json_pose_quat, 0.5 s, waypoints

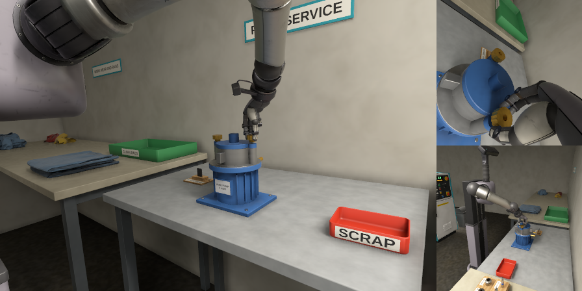R 488 -206 203, 0 0 -100, 60 80 0, 25, tips 13 20 105, 20 57 106, 5 57 106, -8 34 55. Base. Camera -114 -596 292, 75 64 -15, 64 -76 -5
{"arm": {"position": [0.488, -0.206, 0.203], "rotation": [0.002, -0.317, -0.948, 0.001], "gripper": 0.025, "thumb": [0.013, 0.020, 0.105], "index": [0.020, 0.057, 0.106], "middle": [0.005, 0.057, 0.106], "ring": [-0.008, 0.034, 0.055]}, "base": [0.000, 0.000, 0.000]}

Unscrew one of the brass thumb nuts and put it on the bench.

{"arm": {"position": [0.488, -0.207, 0.203], "rotation": [0.003, -0.172, -0.985, 0.000], "gripper": 0.007, "thumb": [0.015, 0.046, 0.096], "index": [0.019, 0.044, 0.102], "middle": [0.005, 0.044, 0.101], "ring": [-0.008, 0.034, 0.052]}}
